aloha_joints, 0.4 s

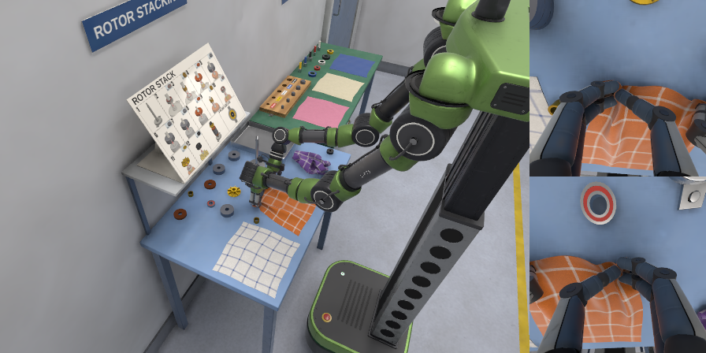R joints -9 20 58 41 -75 88, 564 -77 14, 0 0 -100, 0 -100 0, 0, tips 0 -4 141, 12 7 144, -12 7 143. L joints -12 23 53 40 -72 90, 575 53 14, 0 3 -100, 0 -100 -3, 0, tips 0 5 141, 12 -6 143, -12 -6 143. Torso joints 748. Base. Camera 136 958 1153, 30 -65 -70, -90 -43 2
[-0.208, 0.400, 0.928, 0.694, -1.250, 1.573, 0.00, 0.000, 0.005, 0.141, 0.012, -0.006, 0.143, -0.012, -0.006, 0.143, -0.151, 0.340, 1.013, 0.720, -1.304, 1.539, 0.00, 0.000, -0.004, 0.141, 0.012, 0.007, 0.144, -0.012, 0.007, 0.143, 0.748, 0.000, 0.000, 0.000]

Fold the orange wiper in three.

[-0.193, 0.300, 1.107, 0.701, -1.267, 1.565, 0.00, 0.000, -0.010, 0.133, 0.012, 0.005, 0.138, -0.012, 0.007, 0.137, -0.162, 0.251, 1.182, 0.705, -1.302, 1.557, 0.00, 0.000, 0.010, 0.132, 0.012, -0.007, 0.138, -0.012, -0.006, 0.137, 0.748, 0.000, 0.000, 0.000]
